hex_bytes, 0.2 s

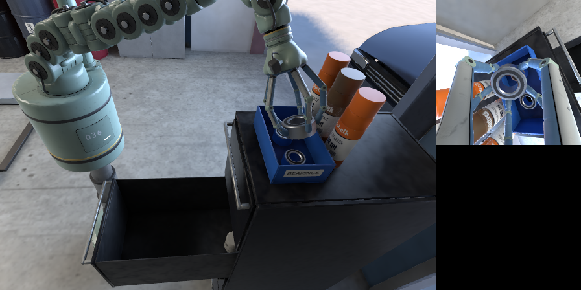R 232 377 447, 39 82 -42, -13 50 85, 72, tips 0 -43 191, 41 -13 191, 26 36 191, -24 33 191, -38 -12 191. Camera 1163, 6 72 69, 100 -8 0

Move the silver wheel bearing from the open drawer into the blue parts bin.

7C886F9428177F4804AF680080080080D800800800800800800800800800800800
